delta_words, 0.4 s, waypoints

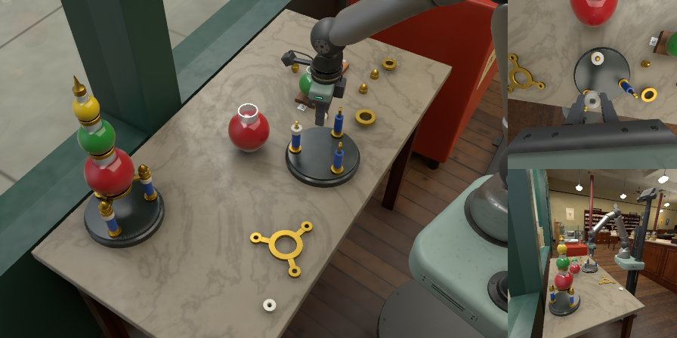R 134 897 904, 0 100 0, 31 0 95, 27. Base. Camera 1085, -2 77 64, 100 3 0

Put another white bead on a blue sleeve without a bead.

R right 56 down 19 away 82 tipaway 0 close 27 B500500500
